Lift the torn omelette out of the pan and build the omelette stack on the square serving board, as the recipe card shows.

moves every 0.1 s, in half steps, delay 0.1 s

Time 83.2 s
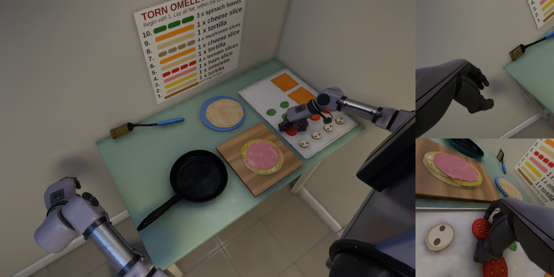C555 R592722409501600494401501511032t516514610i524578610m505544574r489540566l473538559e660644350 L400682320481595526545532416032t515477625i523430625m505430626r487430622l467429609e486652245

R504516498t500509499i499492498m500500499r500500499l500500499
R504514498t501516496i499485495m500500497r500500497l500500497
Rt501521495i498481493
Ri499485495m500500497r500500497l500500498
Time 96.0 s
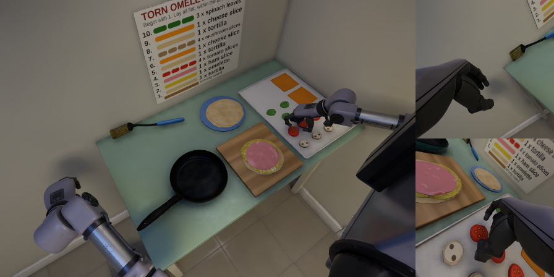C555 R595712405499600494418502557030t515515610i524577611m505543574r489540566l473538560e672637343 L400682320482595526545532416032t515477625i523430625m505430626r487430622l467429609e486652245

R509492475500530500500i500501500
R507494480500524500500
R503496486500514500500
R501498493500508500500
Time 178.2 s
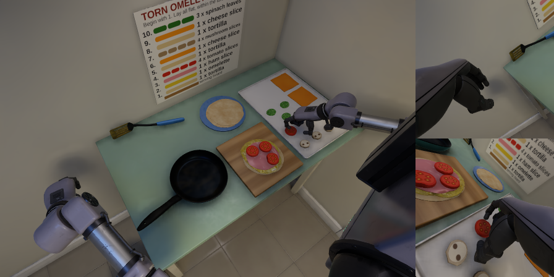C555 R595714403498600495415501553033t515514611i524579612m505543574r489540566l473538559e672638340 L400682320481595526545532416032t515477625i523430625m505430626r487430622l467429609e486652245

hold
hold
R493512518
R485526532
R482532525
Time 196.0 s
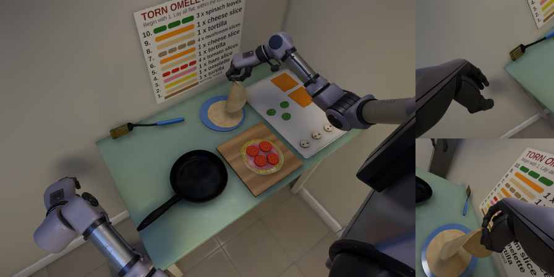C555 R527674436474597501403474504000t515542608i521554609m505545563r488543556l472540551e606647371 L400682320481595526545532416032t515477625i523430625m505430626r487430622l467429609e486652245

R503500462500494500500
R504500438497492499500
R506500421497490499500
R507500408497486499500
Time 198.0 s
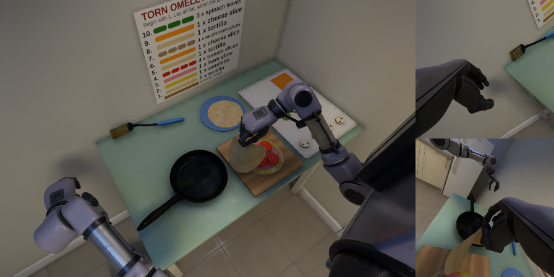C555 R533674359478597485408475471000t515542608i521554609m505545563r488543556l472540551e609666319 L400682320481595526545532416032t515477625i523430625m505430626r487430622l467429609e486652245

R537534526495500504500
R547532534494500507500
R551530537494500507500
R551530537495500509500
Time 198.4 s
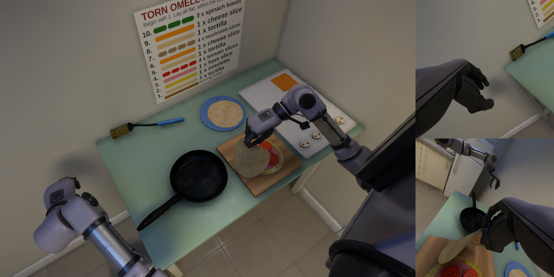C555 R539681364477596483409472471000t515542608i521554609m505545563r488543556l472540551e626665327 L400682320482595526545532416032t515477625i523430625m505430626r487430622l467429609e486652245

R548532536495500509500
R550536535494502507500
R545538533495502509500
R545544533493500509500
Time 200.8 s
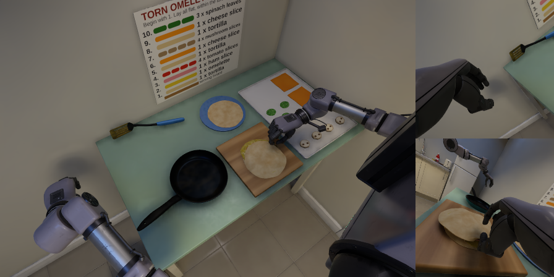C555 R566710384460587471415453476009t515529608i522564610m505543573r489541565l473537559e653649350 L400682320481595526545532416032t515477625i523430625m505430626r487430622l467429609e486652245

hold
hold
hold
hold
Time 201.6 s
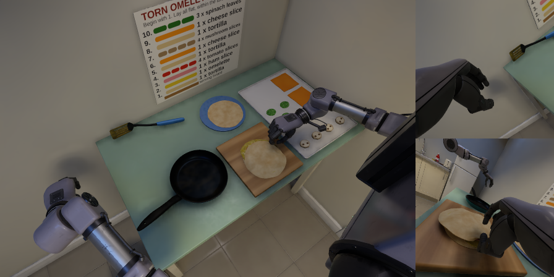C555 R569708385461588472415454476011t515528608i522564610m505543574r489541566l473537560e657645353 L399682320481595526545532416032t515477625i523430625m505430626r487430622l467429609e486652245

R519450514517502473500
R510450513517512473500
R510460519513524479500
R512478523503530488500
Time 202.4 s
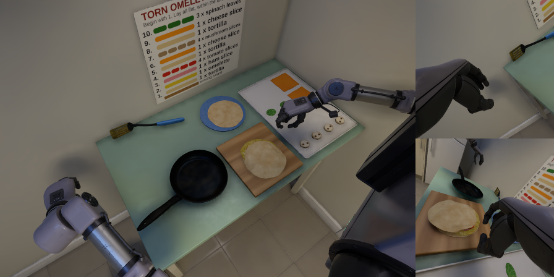C555 R576697395477597488403477499011t515528608i523565610m505543574r489541566l473537560e671629357 L400682320481595526545532416032t515477625i523430625m505430626r487430622l467429609e486652245

R512500528498536496500
R512498528498538496500
R511498526499538498500
R512500528497538499500
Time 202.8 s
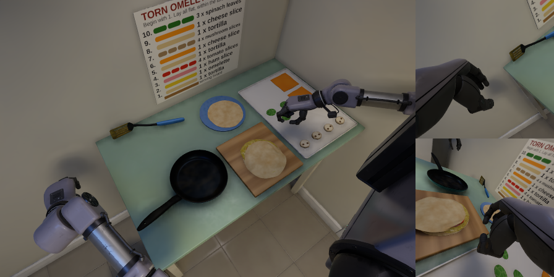C555 R579696402476597494407479529011t515528608i523565610m505543574r489541566l473537560e675627353 L400682320481595526545532416032t515477625i523430625m505430626r487430622l467429609e486652245

R510500528497536497500
R510500528498538496500
R512498528498540496500
R512500528498538496500
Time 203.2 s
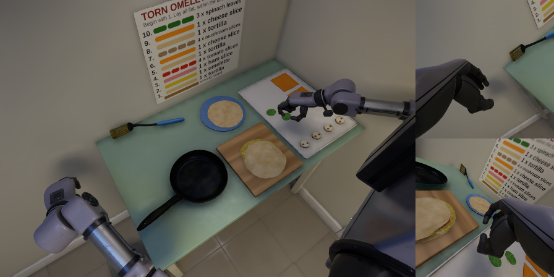C555 R581696408477597498418481554011t515528608i523565610m505543574r489541566l473537560e674632348 L400682320481595526545532416032t515477625i523430625m505430626r487430622l467429609e486652245

R511500530498538494500
R510500528498538494500
R512498528498538496500
R512498528498538496500
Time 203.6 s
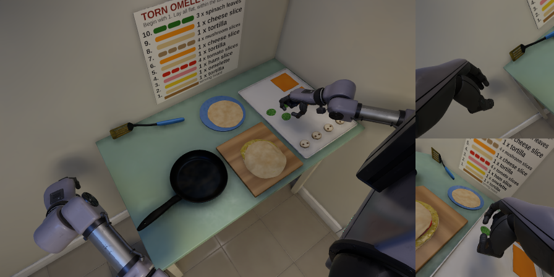C555 R583695414479598501433485572011t515528608i523565610m505543574r489541566l473537560e672636345 L400682320481595526545532416032t515477625i523430625m505430626r487430622l467429609e486652245

R510500528498538494500
R510502528498538494500
R510502528498538496500
R510504528498538496500
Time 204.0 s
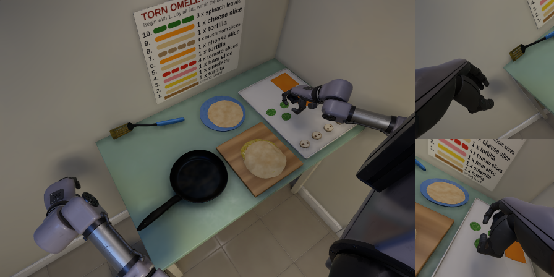C555 R585695420483598505455488589011t515528608i523565610m505543574r489541566l473537560e666643342 L400682320481595526545532416032t515477625i523430625m505430626r487430622l467429609e486652245

R510508528498536496500
R510512528497536497500
R510514528497538497500
R510514528498538496500
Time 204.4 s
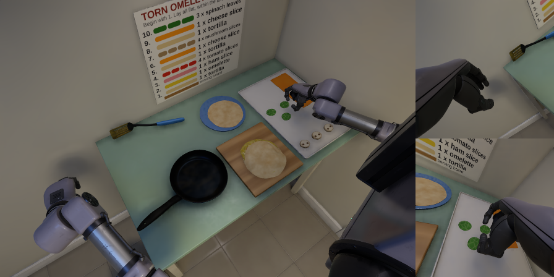C555 R588697426486599507481490598011t515528608i523565610m505543574r489541566l473537560e658650340 L400682320481595526545532416032t515477625i523430625m505430626r487430622l467429609e486652245

R510516528498538496500
R510516528498538496500
R510516528498538494500
R510516528496536495500
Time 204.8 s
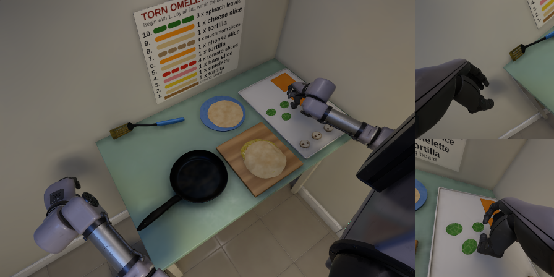C555 R590700432490599509509492599011t515528608i523565610m505543574r489541566l473537560e646656341 L400682320481595526545532416032t515477625i523430625m505430626r487430622l467429609e486652245

R511516530497538497500
R511516530498538496500
R510518528498536496500
R508516529498536494500
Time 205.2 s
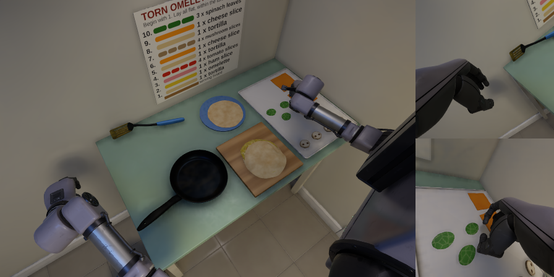C555 R593703438495600508536494593011t515528608i523565610m505543574r489541566l473537560e635659344 L400682320481595526545532416032t515477625i523430625m505430626r487430622l467429609e486652245

R510516528496536495500
R508516529496538495500
R510516528498538494500
R510514528498536496500
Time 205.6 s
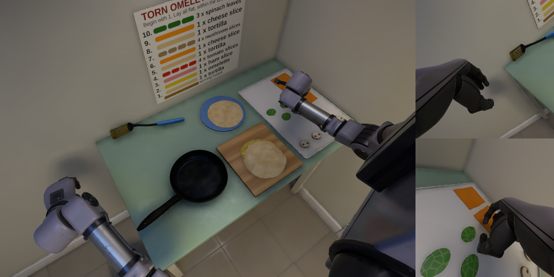C555 R595707445499600506559495580011t515528608i523565610m505543574r489541566l473537560e623659351 L400682320481595526545532416032t515477625i523430625m505430626r487430622l467429609e486652245

R510514528498534496500
R508512523498528496500
R504508516498520496500
hold
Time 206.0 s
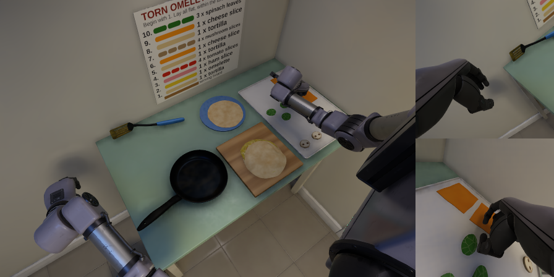C555 R597710450503600504577495563011t515528608i523565610m505543574r489541566l473537560e613656359 L400682320481595526545532416032t515477625i523430625m505430626r487430622l467429609e486652245

R502502504499504498500
R500500500500502500500
hold
R500500500
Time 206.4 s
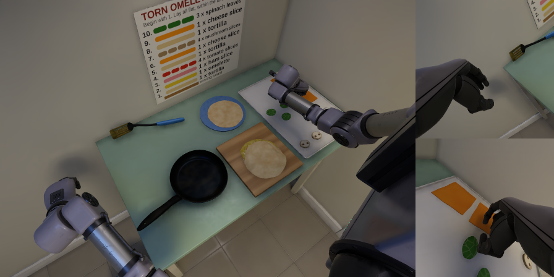C555 R598710451505600504580494559011t515528608i523565610m505543574r489541566l473537560e610655360 L400682320481595526545532416032t515477625i523430625m505430626r487430622l467429609e486652245

hold
R497500499500498500500
R488496481498490501500
R475494461497480499500
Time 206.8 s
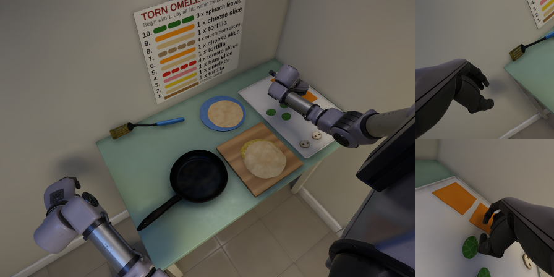C555 R597710450504600503579495562011t515528608i523565610m505543574r489541566l473537560e611656359 L400682320481595526545532416032t515477625i523430625m505430626r487430622l467429609e486652245

R464492441496472500500
R455488430496464500500
R452486427494462501500
R452488427494462501500
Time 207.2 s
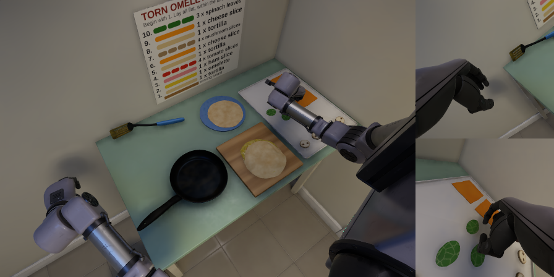C555 R589708438504600502564496577011t515528608i523565610m505543574r489541566l473537560e614660350 L400682320482595526545532416032t515477625i523430625m505430626r487430622l467429609e486652245

R452488427494462502500
R452488429494462502500
R453488431494462501500
R456490436496462500500
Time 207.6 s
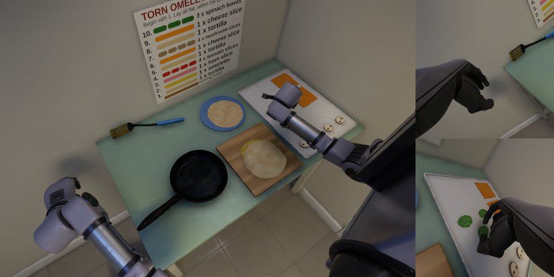C555 R578705422504600499540500592011t515528608i523565610m505543574r489541566l473537560e615664336 L400682320482595526545532416032t515477625i523430625m505430626r487430622l467429609e486652245

R460494441496462502500
R463496444494462501500
R468498451494462501500
R468500455494462502500
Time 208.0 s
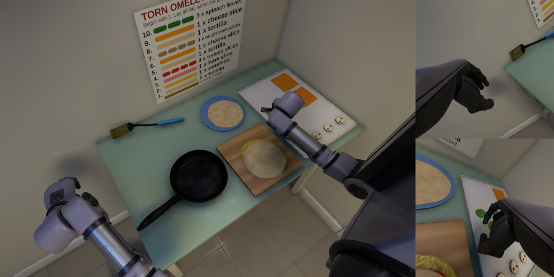C555 R570704410505600496513503599011t515528608i523565610m505543574r489541566l473537560e613666323 L400682320481595526545532416032t515477625i523430625m505430626r487430622l467429609e486652245

R471502458494462501500
R472502460494462501500
R472502460494462501500
R475502461494462502500
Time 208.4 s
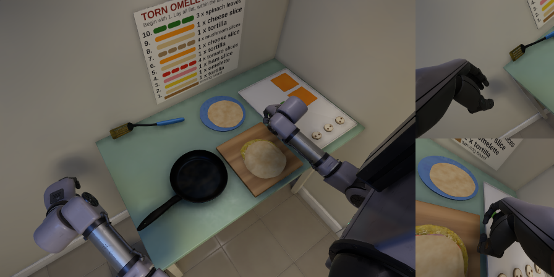C555 R564704401506600494484507598011t515528608i523565610m505543574r489541566l473537560e612666315 L400682320481595526545532416032t515477625i523430625m505430626r487430622l467429609e486652245

R475502461494462502500
R475502461496462500500
R472502460494462501500
R472502460494462501500
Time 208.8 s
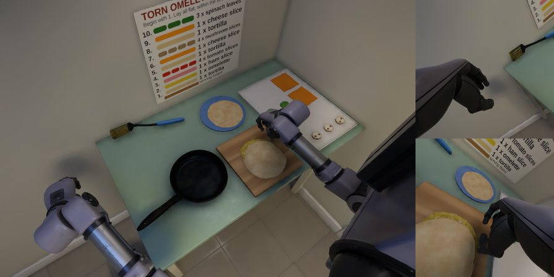C555 R558704392508599492457510590011t515528608i523565610m505543574r489541566l473537560e611666309 L400682320481595526545532416032t515477625i523430625m505430626r487430622l467429609e486652245

R472502460494462502500
R475502463494464502500
R480502469496472500500
R487500479497480499500
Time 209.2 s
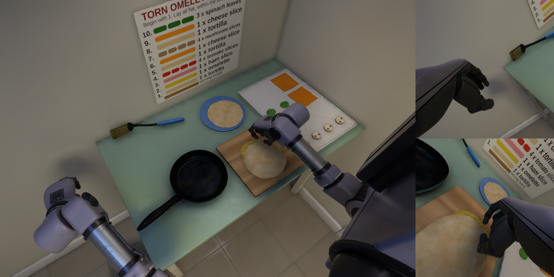C555 R553705384510599491435513575011t515528608i523565610m505543574r489541566l473537560e608665305 L400682320481595526545532416032t515477625i523430625m505430626r487430622l467429609e486652245

R491500489498490501500
R496500495498496501500
hold
hold
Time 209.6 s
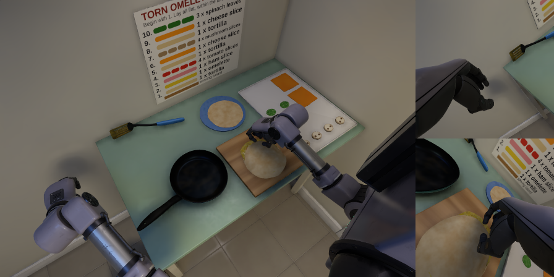C555 R551705382510599490430514570011t515528608i523565610m505543574r489541566l473537560e606665303 L400682320481595526545532416032t515477625i523430625m505430626r487430622l467429609e486652245

R493518518
R486536534497500499500
R489540531
R494536518497500499500
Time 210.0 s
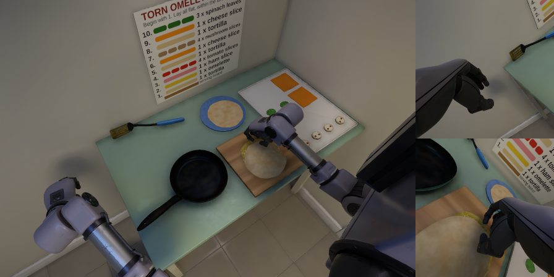C555 R549710386511599489430516569011t515528608i523565610m505543574r489541566l473537560e607666308 L400682320481595526545532416032t515477625i523430625m505430626r487430622l467429609e486652245

R499530503
R502518499
R501510497
hold
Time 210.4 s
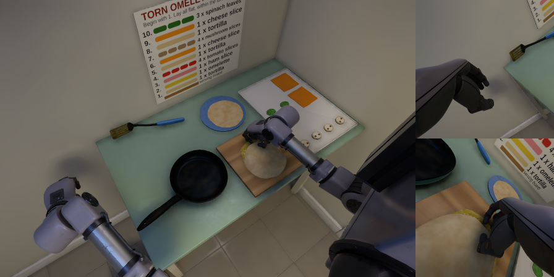C555 R549715387511599488430517569011t515528608i523565610m505543574r489541566l473537560e607666311 L400682320481595526545532416032t515477625i523430625m505430626r487430622l467429609e486652245

hold
R500498500
Rt500502500i500498500
Rt500506500i499495500
Rt500505500i499495500
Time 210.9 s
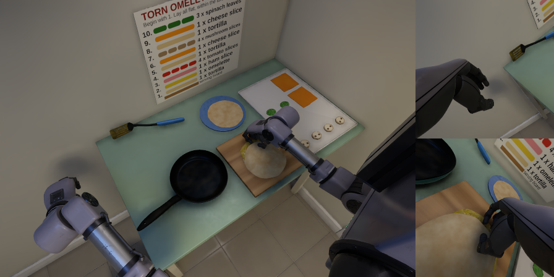C555 R549715387511599488430516569011t515528608i522564610m505543574r489541566l473537560e607666311 L400682320481595526545532416032t515477625i523430625m505430626r487430622l467429609e486652245

Ri499494500
Rt500502500i499494500
Ri499494500
Rt500503500i499494499
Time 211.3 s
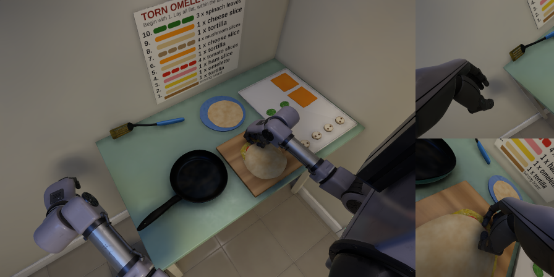C555 R549715387511599488430516569001t515534608i522556610m505543574r489541566l473537560e607666311 L400682320481595526545532416032t515477625i523430625m505430626r487430622l467429609e486652245

Rt500503500i499494499
Rt500504500i499495499
Rt500504500i500495499
Rt500505500
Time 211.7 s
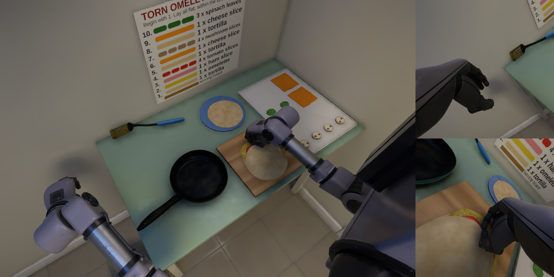C555 R549715387511599488430516569000t515537609i521550609m505543574r489541566l473537560e607666311 L400682320481595526545532416032t515477625i523430625m505430626r487430622l467429609e486652245

Rt500505500
Rt500506499
Rt501502498
Rt501505497i499495496m500500498r500500499l500500499
